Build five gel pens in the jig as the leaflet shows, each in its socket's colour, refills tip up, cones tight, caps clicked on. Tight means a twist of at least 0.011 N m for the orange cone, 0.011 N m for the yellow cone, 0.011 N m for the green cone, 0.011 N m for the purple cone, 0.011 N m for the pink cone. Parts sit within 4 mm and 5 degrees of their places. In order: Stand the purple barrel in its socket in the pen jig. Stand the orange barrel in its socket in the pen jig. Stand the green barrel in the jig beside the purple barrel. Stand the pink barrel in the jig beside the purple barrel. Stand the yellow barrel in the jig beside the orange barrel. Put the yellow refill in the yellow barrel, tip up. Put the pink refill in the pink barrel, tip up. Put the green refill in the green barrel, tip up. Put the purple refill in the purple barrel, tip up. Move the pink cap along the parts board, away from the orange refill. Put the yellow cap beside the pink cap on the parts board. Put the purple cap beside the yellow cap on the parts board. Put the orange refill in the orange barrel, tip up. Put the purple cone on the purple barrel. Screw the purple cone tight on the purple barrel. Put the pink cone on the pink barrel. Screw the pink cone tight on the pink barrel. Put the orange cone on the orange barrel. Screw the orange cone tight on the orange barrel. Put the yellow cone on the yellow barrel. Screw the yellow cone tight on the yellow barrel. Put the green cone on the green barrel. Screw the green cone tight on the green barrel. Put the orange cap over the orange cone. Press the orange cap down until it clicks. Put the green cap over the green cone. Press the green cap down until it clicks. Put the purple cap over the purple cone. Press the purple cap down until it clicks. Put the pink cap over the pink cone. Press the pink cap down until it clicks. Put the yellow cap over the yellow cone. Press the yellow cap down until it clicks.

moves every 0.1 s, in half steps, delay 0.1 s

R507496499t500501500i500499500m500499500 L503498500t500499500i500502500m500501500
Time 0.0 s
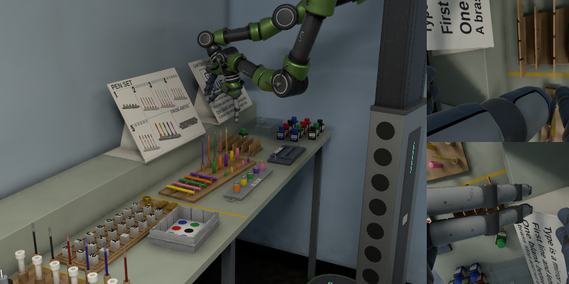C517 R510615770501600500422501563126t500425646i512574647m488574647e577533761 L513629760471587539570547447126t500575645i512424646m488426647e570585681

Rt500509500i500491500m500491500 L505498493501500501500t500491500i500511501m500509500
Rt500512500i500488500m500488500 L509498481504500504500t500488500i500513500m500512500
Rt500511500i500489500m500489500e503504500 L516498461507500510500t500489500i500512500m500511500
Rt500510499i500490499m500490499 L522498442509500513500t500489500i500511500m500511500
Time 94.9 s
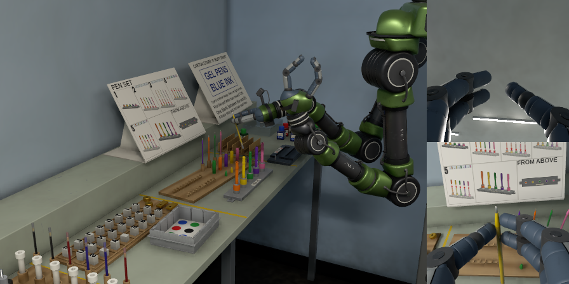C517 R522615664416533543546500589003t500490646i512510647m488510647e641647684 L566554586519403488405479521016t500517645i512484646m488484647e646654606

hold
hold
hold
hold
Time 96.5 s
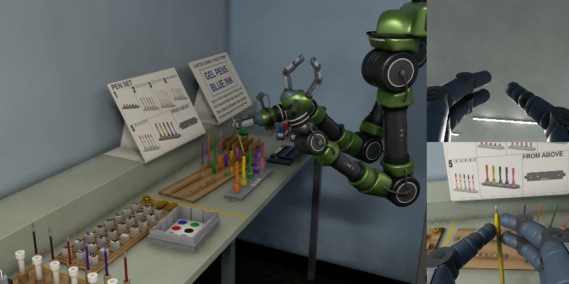C517 R523619660416534543545499589003t500490646i512510647m488510647e642647684 L566554586519402488405479521016t500517645i512484646m488484647e646654606

R501512501
R500510503
R500508503501500501500
R506506500504500507500
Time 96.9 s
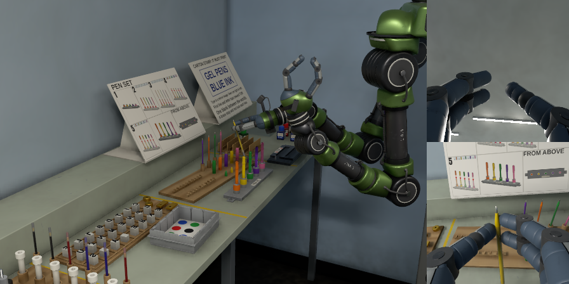C517 R523621660416533542545499590003t500490646i512510647m488510647e644648684 L566554586519402488405479521016t500517645i512484646m488484647e646654606

R513502496506500516500
R526502490513500526500
R533500486517500533500
R529500487514500528500
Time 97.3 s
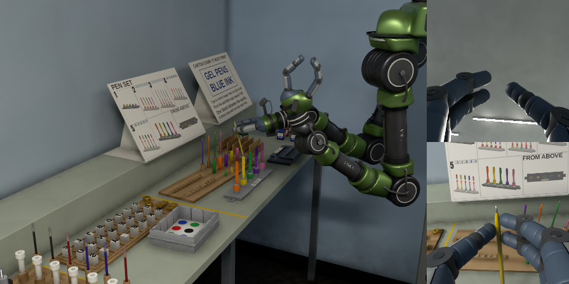C517 R524622660414526544545499589003t500490646i512510647m488510647e647649685 L566554586519402488405479521016t500517645i512484646m488484647e646654606

hold
R507498499
hold
hold
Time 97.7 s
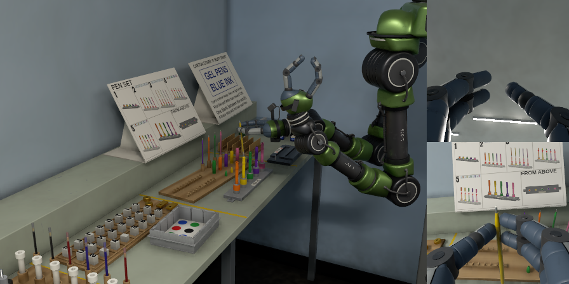C517 R527621658411512545545499589003t500490646i512510647m488510647e653651687 L566554586519402488405479521016t500517645i512484646m488484647e646654606

hold
R514502498504500510500
R523508493509500519500
R524530491512498522500
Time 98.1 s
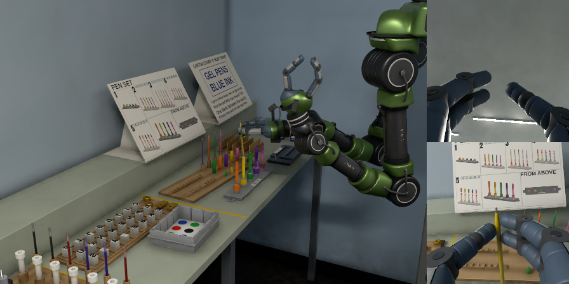C517 R528622658411510545545499589003t500490646i512510647m488510647e653651687 L566554586519402488405479521016t500517645i512484646m488484647e646654606

R520550492509498519500
R513570496
R506580497
R504578499501500501500
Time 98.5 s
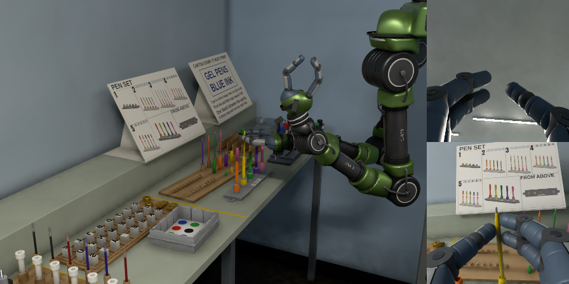C517 R531628657411499545545499589003t500490646i512510647m488510647e659653690 L566554586519402488405479521016t500517645i512484646m488484647e646654606

R503570500
R503544500
R503522500
hold
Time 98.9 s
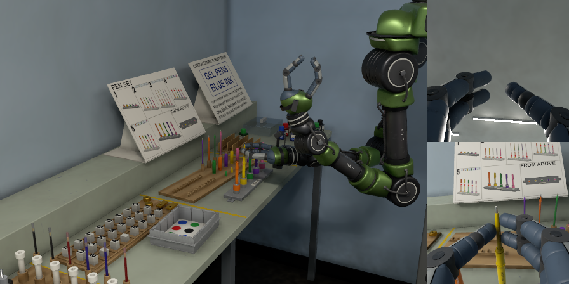C517 R531641656411499545545498589003t500490646i512510647m488510647e662654691 L566554586519402488405479521016t500517645i512484646m488484647e646654606

hold
hold
Rt500502499m500498500
Rt500501500i500499500m500499500
Rt500499500i500501500m500501500
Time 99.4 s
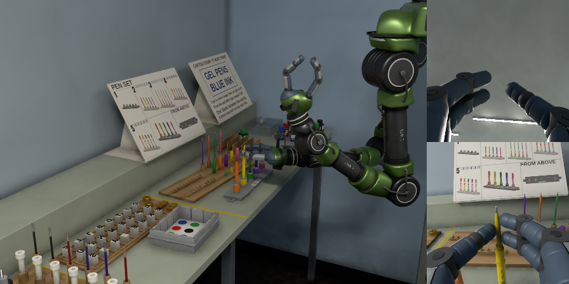C517 R531641656411499545545498589003t500490646i512510647m488510647e662654691 L566554586519402488405479521016t500517645i512484646m488484647e646654606

Rt500498500i500502500m500502500
Rt500496500i500504500m500504500
Rt500495500i500505500m500505500
Ri500503500m500503500
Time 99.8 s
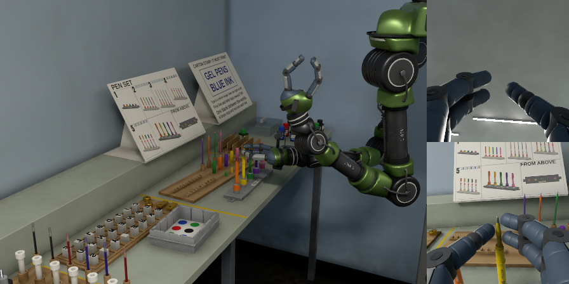C517 R531641656411499545545498589008t500487646i512513647m488512647e662654691 L566554586519402488405479521016t500517645i512484646m488484647e646654606

hold
hold
hold
hold
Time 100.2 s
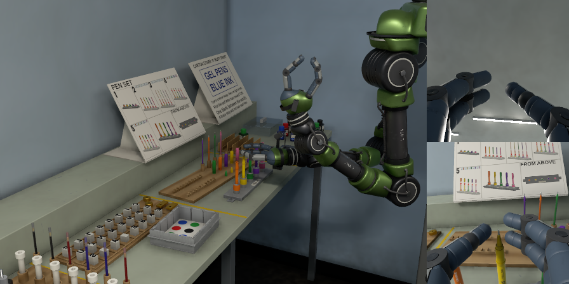C517 R531641656411499545545498589014t500484646i512515647m488515647e662654691 L566554586519402488405479521016t500517645i512484646m488484647e646654606

R503496500
R506494500
R521484494
R536472494500498500500
R533450524500496500500
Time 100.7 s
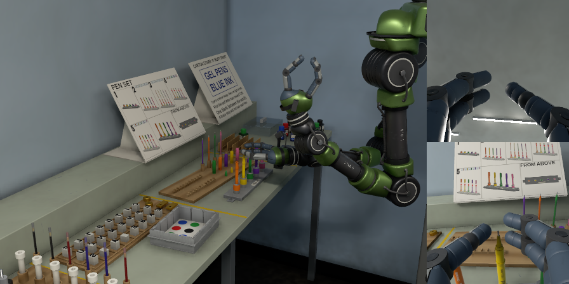C517 R532640656410499545545498589014t500484646i512515647m488515647e662654691 L566554586519402488405479521016t500517645i512484646m488484647e646654606

R516434564500492500500
R500438600500488500500
R491454617499486501500
R489470624499484501500
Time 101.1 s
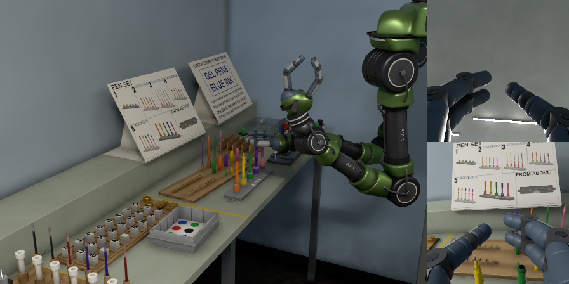C517 R535632664409499541541498591014t500484646i512515647m488515647e667655695 L566554586519402488405479521016t500517645i512484646m488484647e646654606

R487476625499484501500
R487480625499482501500
R486480632499480501500
R484482642499478501500
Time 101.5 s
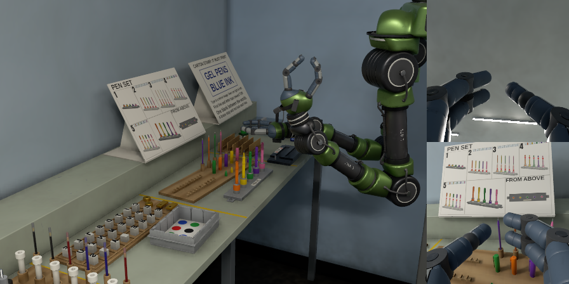C517 R532628687405500531531499595014t500484646i512515647m488515647e671655699 L566554586519402489405479521016t500517645i512484646m488484647e646654606

R482488652499478501500
R479500652499478501500
R474536638499478501500
R471572613499480501500
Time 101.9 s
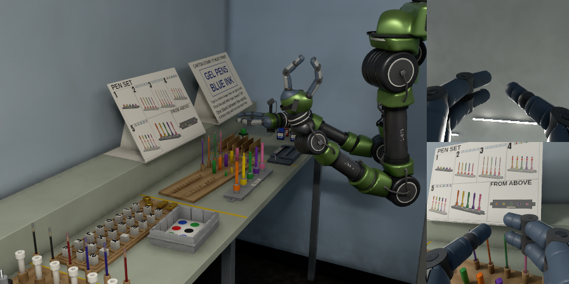C517 R528627712402500518518499598014t500484646i512515647m488515647e667655702 L566554586519402489405479521016t500517645i512484646m488484647e646654606

R471604578499484501500
R471614545500488500500
R467594520500492500500
R461560508
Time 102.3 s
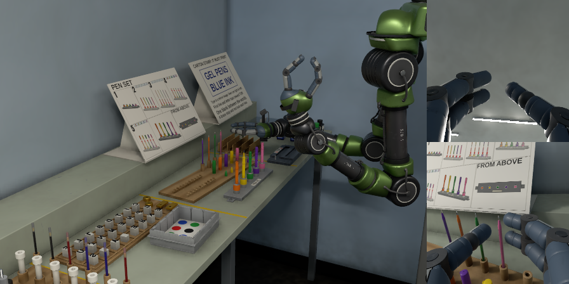C517 R523643725400500508508500600014t500484646i512515647m488515647e661654707 L566554586519402489405479521016t500517645i512484646m488484647e646654606

R469526501
R483510499
hold
hold
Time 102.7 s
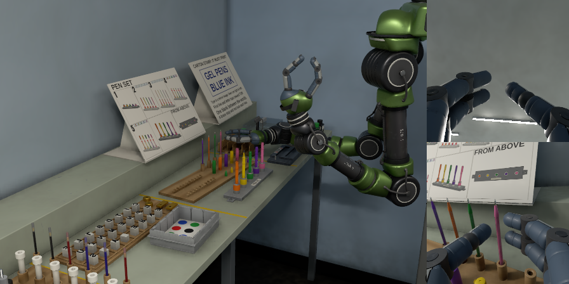C517 R518649726400500507507500600014t500484646i512515647m488515647e656653709 L566554586519402488405479521016t500517645i512484646m488484647e646654606

hold
R487498501
R474498502
R464498503
R467498503
